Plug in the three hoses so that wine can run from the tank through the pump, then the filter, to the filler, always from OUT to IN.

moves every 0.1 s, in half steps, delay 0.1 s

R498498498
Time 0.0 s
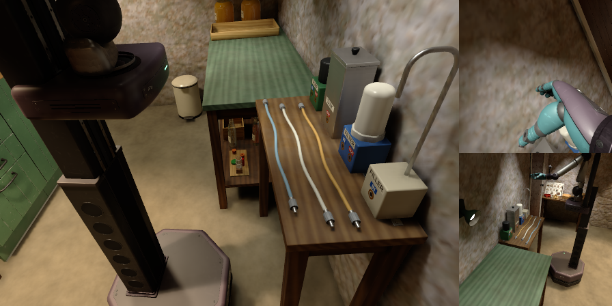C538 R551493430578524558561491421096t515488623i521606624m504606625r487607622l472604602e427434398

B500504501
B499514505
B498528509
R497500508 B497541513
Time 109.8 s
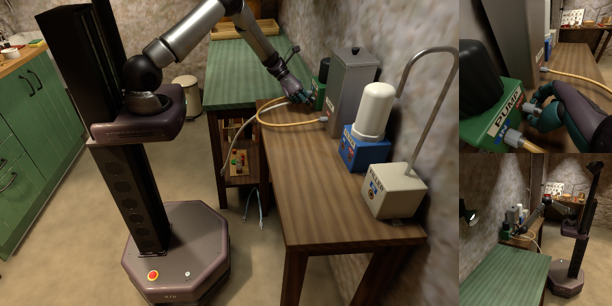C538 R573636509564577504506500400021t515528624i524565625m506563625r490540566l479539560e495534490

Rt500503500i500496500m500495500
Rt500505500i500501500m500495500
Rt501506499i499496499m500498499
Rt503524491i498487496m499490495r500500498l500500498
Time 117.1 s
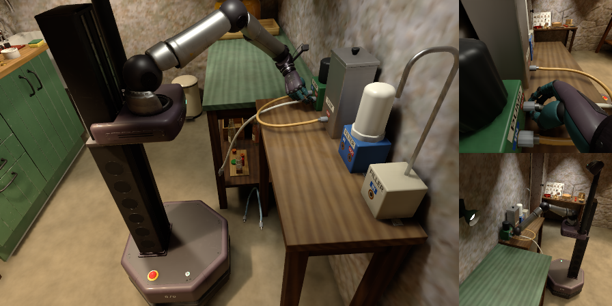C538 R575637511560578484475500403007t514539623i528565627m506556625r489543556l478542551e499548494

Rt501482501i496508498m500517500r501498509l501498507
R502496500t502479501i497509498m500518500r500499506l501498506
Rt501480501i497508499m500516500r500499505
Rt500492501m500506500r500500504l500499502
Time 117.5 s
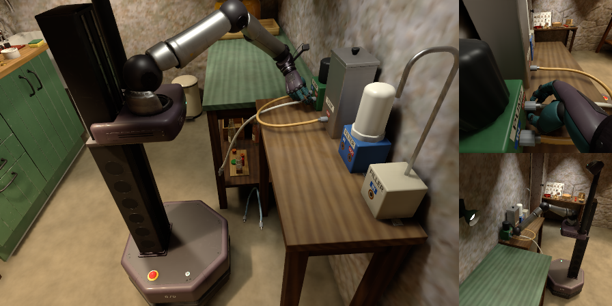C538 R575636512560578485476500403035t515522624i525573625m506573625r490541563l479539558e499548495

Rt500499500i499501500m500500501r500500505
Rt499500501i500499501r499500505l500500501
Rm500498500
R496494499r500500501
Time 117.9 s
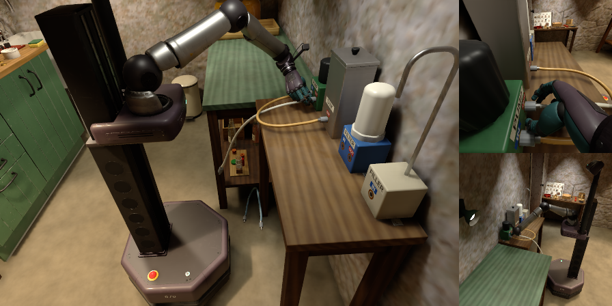C538 R575636511560578485476500403041t516520624i523575625m506575626r490540568l478539559e499548494

R488482500t499499500i500499500r500500498e489484504
R476464500
R456448494500496500500r500500498
R442436485500492500500
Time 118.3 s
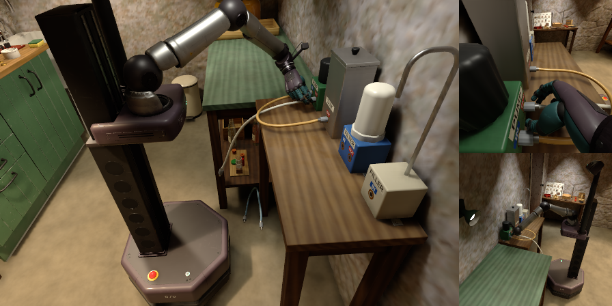C538 R573633512560578485476500403041t515519625i523574626m506574625r490540567l478539560e497543494

R424430474500478500500
R411428463500466500500r500500499
R404432456500458500500
R405438452500456500500
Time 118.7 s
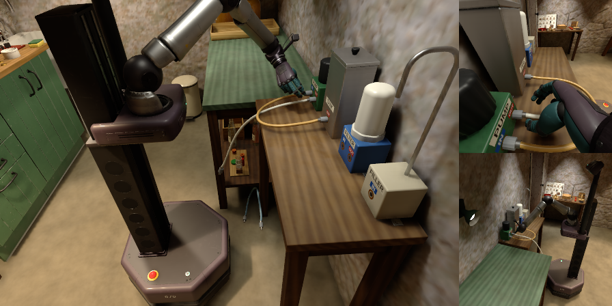C538 R562623508562578493489500401041t515519625i523574626m506574625r490540566l478539560e488523488

R411448453500460502500
R421458457500464502500
R434466463500470502500
R449474470500476500500
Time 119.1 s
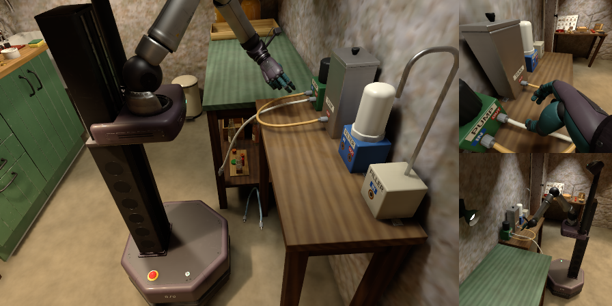C538 R548615502562578507511500401041t515519625i523574626m506575625r490540566l478539560e478508479

R467482480
R482490488
hold
hold
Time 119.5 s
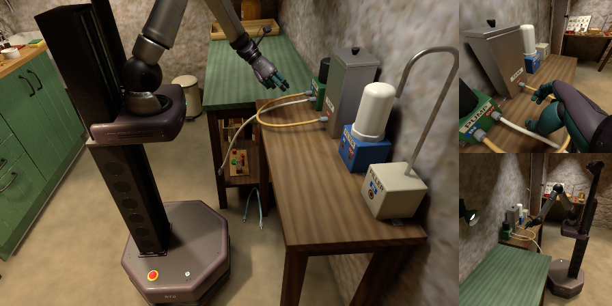C538 R543612499561578512519500402041t515519625i523574626m506575625r490540566l478539560e474504476

hold
B498500500
B489501500
B474502500
B459503500
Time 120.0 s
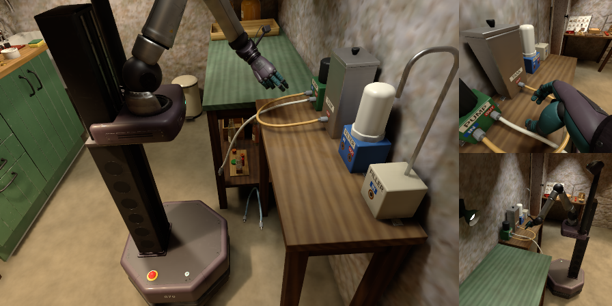C538 R541612499561578511519500402041t515519625i523574626m506575625r490540566l478539560e469504476

B451503500
B453503500
B464502500
B481501500
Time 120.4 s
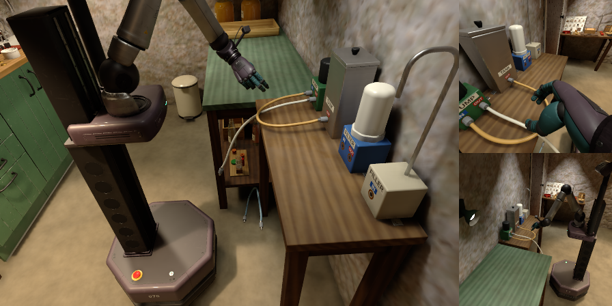C538 R520611501562578512519500402041t515519625i523574626m506575625r490540566l478539560e450504477

hold
hold
hold
hold
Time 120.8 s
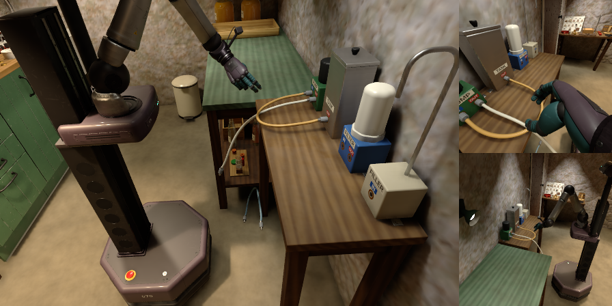C538 R518612500561578511519500402041t515519625i523574626m506575625r490540566l478539560e449504477

hold
hold
hold
hold
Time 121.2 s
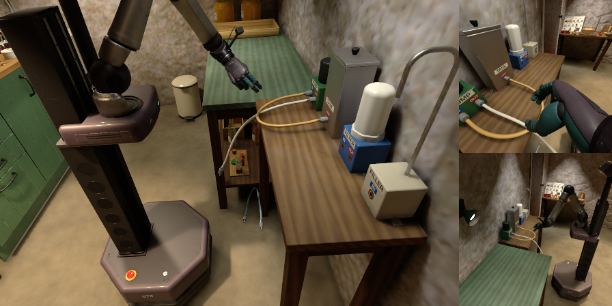C538 R518612500561578512519500402041t515519625i523574626m506575625r490540566l478539560e449504477

R496498487490488498500
R492498476480476496500
R490498468472466495500
R488500465471462495500
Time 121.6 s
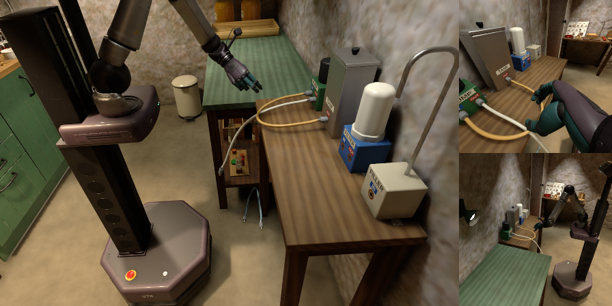C538 R517612498561578511528492404041t515519625i523574626m506575625r490540566l478539560e447503477

R488500465469462494500
R489500463469462494500
R488502465469462494500
R486504465469462494500
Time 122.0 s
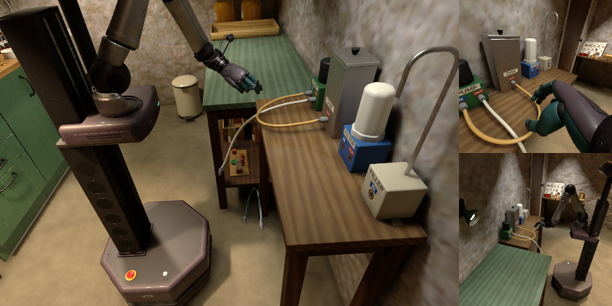C538 R516612492561578510547475415041t515519625i523574626m506575625r490540566l478539560e446502477

R484508466469460494500
R482510468469460494500
R479512470469460494500
R479514472469462494500
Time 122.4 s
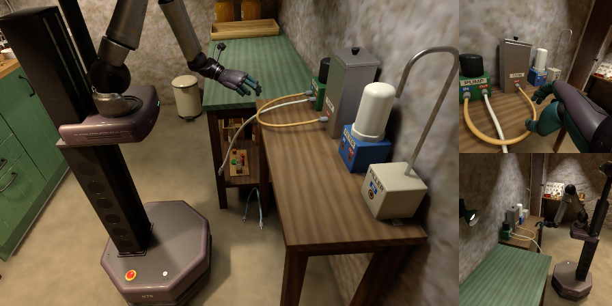C538 R514614487561578510563459433041t515519625i523574626m506575625r490540566l478539560e446503477

R478516474469462494500
R478518478469462494500
R475520479469462494500
R475522483469462494500
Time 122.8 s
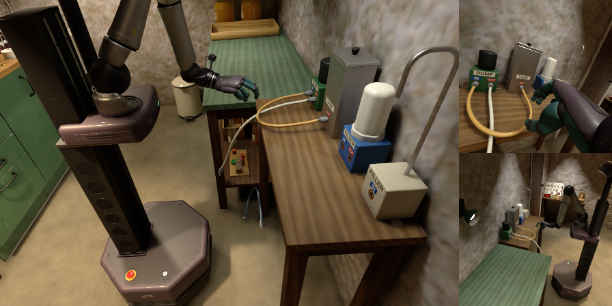C538 R510617484562578509573448456041t515519625i523574626m506575625r490540566l478539560e449505479

R474522485469462494500
R474524487468460496500
R474524489468460496500
R473524491469460494500
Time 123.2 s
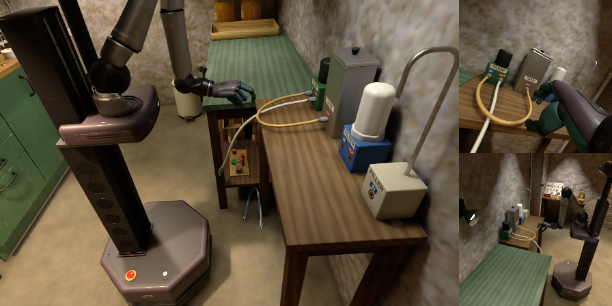C538 R507620482562578508578440483041t515519625i523574626m506575625r490540566l478539560e454510482

R472526495469462494500
R474526497471462495500
R474528499471462495500
R474526499469460494500
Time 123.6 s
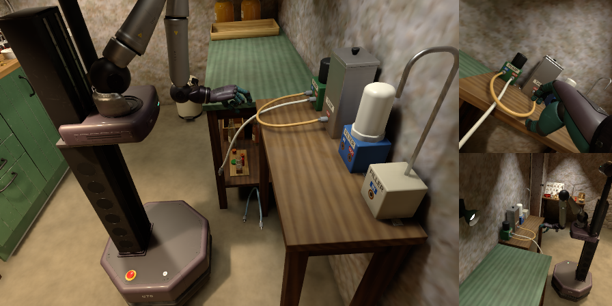C538 R503625481562578508577437510041t515519625i523574626m506575625r490540566l478539560e459517486

R476526500469460494500
R476526500469460494500
R475528502469462494500
R475528502468462496500
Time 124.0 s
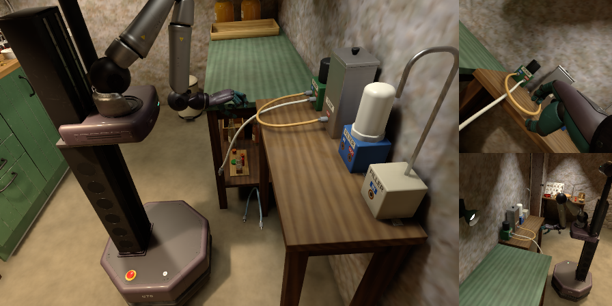C538 R499629482563577508570439537041t515519625i523574626m506575625r490540566l478539560e462524491

R475526503468462496500
R477526504469460494500
R477526506469460494500
R477528506469460494500
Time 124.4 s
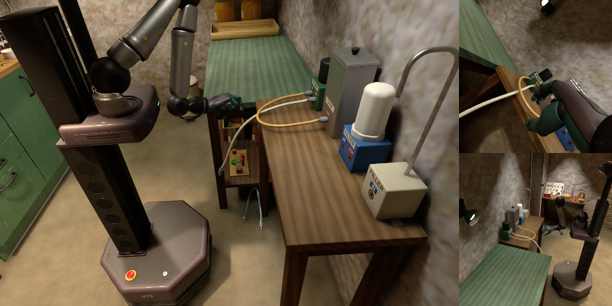C538 R496633483563577508558446561041t515519625i523574626m506575625r490540566l478539560e464530496

R476526508469462494500
R477526506469462494500
R478526508469462494500e486534542
R478526508468460496500e482534543
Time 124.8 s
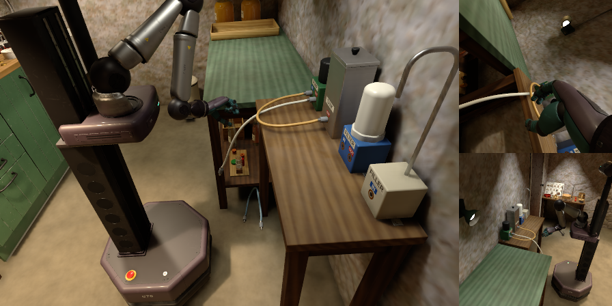C538 R492638484564576508541457580041t515519625i523574626m506575625r490540566l478539560e463536501

R478526510468460496500
R478526508469460494500
R478526508469462494500
R478526508469462494500
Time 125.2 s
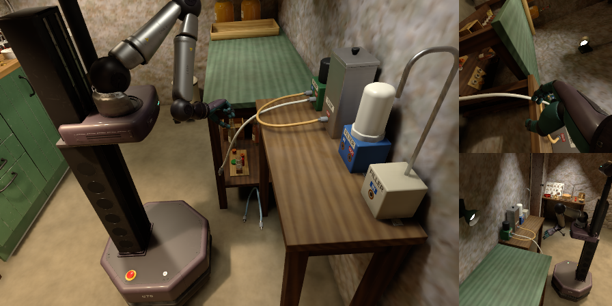C538 R489642486564576508521472594041t515519625i523574626m506575625r490540566l478539560e460541508

R478526508469462494500
R476526508469462494500
R474530509470462496500
R469538513472466497500
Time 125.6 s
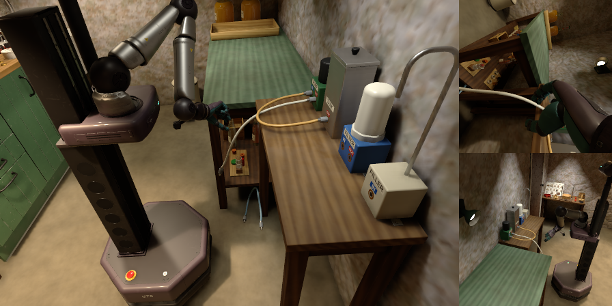C538 R485647487565576509500488599041t515519625i523574626m506575625r490540566l478539560e455545514

R453558522480476496500e472554540
R438580529e481576539
R428592535496494499500e485588536
R429588532
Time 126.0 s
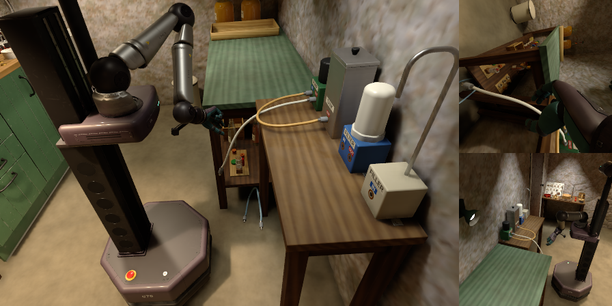C538 R477658492565575509489497599041t515519625i523574626m506575625r490540566l478539560e451555520

R447562521
R470534511
hold
hold
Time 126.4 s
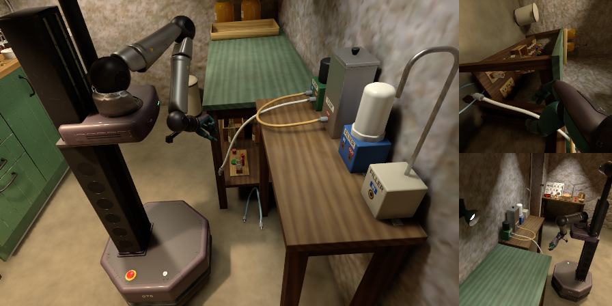C538 R471666495565576509489497599041t515519625i523574626m506575625r490540566l478539560e451563523

hold
hold
R482520507
R469538515
R460548517
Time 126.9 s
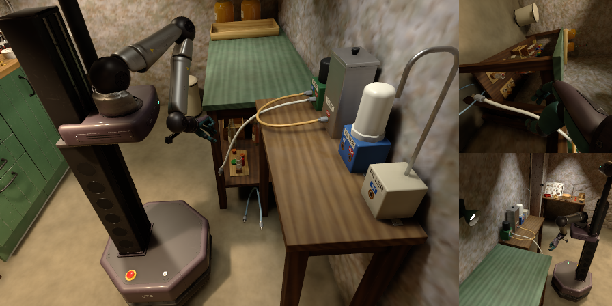C538 R469668496565576510489497599041t515519625i523574626m506575625r490540566l478539560e450565523

R463544515
R474530509
R485516505
hold
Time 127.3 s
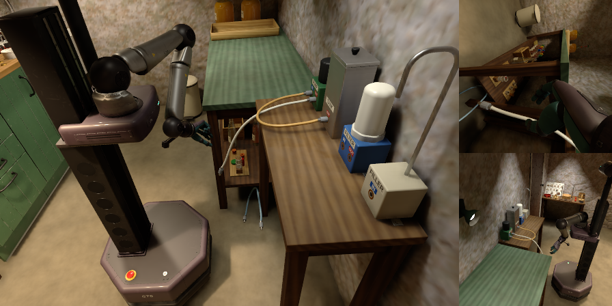C538 R465674498565576509489497599041t515519625i523574626m506575625r490540566l478539560e450570524

hold
hold
R492520499e514516492
R484542497
R478568498e533562478
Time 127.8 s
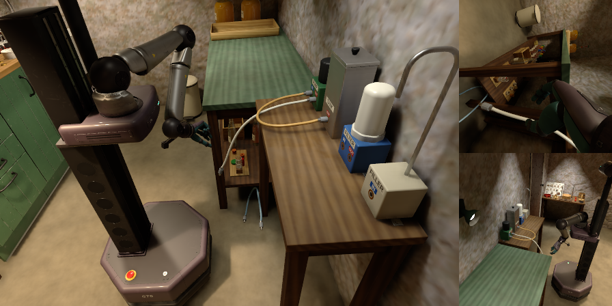C538 R464676498565576509489497599041t515519625i523574626m506575625r490540566l478539560e451573523

R476582498e524578480
R478594498498500500500
R482598499
R488592500
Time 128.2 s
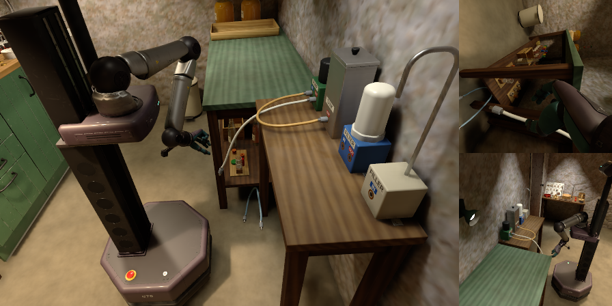C538 R461689498565576509489497599041t515519625i523574626m506575625r490540566l478539560e454585521

R496584501
R504572501
R508560501
R508546499
